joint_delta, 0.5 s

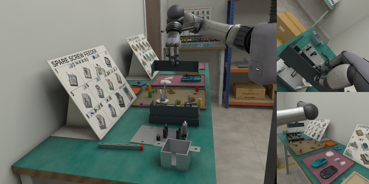R joints 114 58 87 119 -67 -62 -6, 414 -48 208, 0 0 -100, 39 92 1, 0, tips 13 33 104, 20 43 106, 5 44 105, -8 36 47. Torso joints 688. Base. Camera 614 802 369, -6 -95 -30, -99 8 -6

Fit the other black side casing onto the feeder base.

R417528414559376616504501t501511496i498494497m499496497r500500500 B500500500
